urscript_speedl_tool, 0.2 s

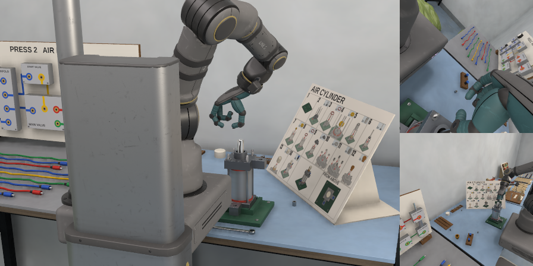R 61 389 1399, 1 100 0, -89 1 45, 11, tips 14 23 90, 14 56 92, 6 37 62. Base. Camera 1414, -1 27 96, 100 2 0

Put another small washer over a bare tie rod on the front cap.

speedl(in_tool([-0.170, 0.046, -0.099, -0.01, 0.02, 0.67]), a=5)
rq_move(218)
set_thumb([0.000, 0.000, 0.000])
set_index([0.000, 0.000, 0.000])
set_middle([0.000, 0.000, 0.000])
set_base([0.000, 0.000, 0.00])
